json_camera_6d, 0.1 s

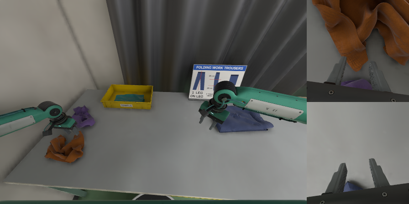R 277 116 542, 1 74 67, -69 -48 54, 44. L -501 192 643, 1 74 67, -100 -6 7, 44. Base. Head 0 42. Camera 631, 0 -74 -67
{"right": {"position": [0.277, 0.116, 0.542], "rotation": [-0.722, 0.468, -0.509, -0.692, -0.482, 0.538], "gripper": 0.044}, "left": {"position": [-0.501, 0.192, 0.643], "rotation": [-0.092, 0.665, -0.741, -0.996, -0.056, 0.073], "gripper": 0.044}, "base": [0.000, 0.000, 0.000], "head": [-0.001, 0.733]}

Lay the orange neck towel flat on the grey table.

{"right": {"position": [0.277, 0.117, 0.542], "rotation": [-0.723, 0.467, -0.509, -0.691, -0.481, 0.539], "gripper": 0.044}, "left": {"position": [-0.500, 0.193, 0.643], "rotation": [-0.090, 0.664, -0.742, -0.996, -0.059, 0.068], "gripper": 0.044}, "base": [0.000, 0.000, 0.000], "head": [-0.002, 0.733]}
